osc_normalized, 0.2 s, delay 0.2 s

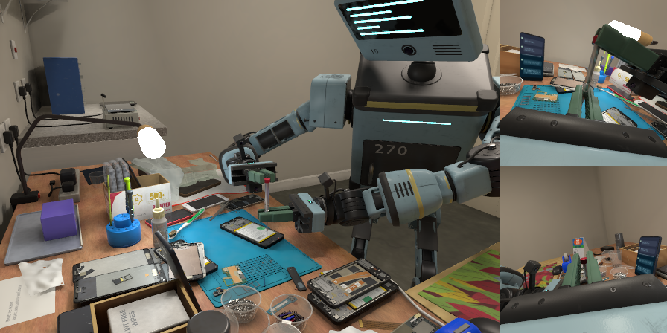R 554 -314 922, 78 58 21, 60 -80 0, 13. L 563 -315 836, 51 -86 0, -86 -51 0, 8. Camera 1232 -104 1169, -90 -33 -30, -34 94 0

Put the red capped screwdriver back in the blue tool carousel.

[0.000, 0.000, 0.000, 0.000, 0.000, 0.000, 1.00, 0.000, 0.000, 0.000, 0.000, 0.000, 0.000, 0.53]
